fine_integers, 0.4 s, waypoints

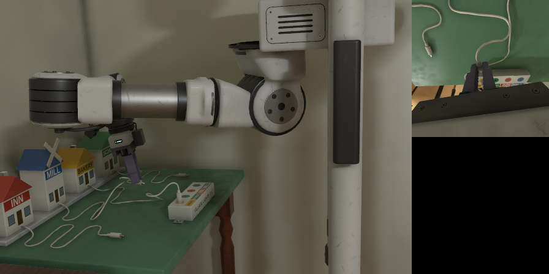R 594 -218 899, -17 -4 -98, 16 -99 1, 10. Base. Camera 140 904 1251, 23 -95 -21, -97 -22 -6
59386,-21771,89940,30940,2475,-2714,1026,0,0,0

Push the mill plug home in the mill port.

55471,-26235,93319,31048,2072,3875,5,-3,27,1
